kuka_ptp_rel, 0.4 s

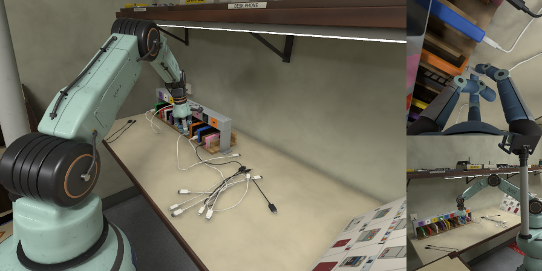R joints -38 47 74 165 -50 47, 505 368 55, 14 -5 -99, -99 -1 -14, 18, tips 0 29 102, 9 6 148, -10 6 147. Torso joints 287. Base. Camera -15 -441 536, 54 70 -46, 80 -60 1

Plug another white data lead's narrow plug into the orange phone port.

PTP_REL {A1 -0.03, A2 -0.08, A3 0.02, A4 -0.41, A5 0.21, A6 0.81}
GRIP(4.1)
